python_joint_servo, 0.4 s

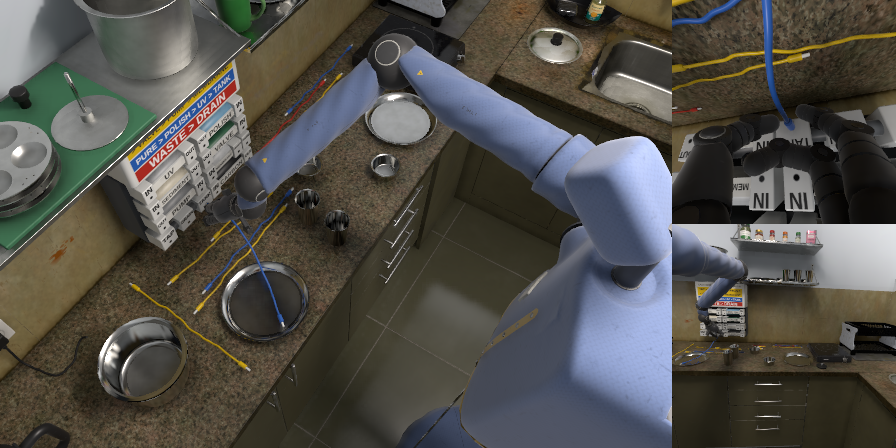R joints 95 14 -125 83 -50 -35 88, 1009 -62 133, 67 -13 -73, 29 95 10, 0, tips 0 -17 169, 15 25 178, -15 -25 119. Torso joints 857. Base. Camera 200 567 1502, 30 -47 -83, -84 -54 0
arm.servo_j([1.658, 0.244, -2.188, 1.457, -0.866, -0.606, 1.537])
arm.gripper.move(0.000)
arm.move_thumb(0.000, -0.017, 0.169)
arm.move_index(0.015, 0.025, 0.178)
arm.move_middle(-0.015, -0.025, 0.119)
torso.move(0.857)
base.move(0.000, 0.000, 0.000)

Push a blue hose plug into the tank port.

arm.servo_j([1.660, 0.246, -2.186, 1.457, -0.867, -0.604, 1.535])
arm.move_index(0.015, 0.024, 0.178)
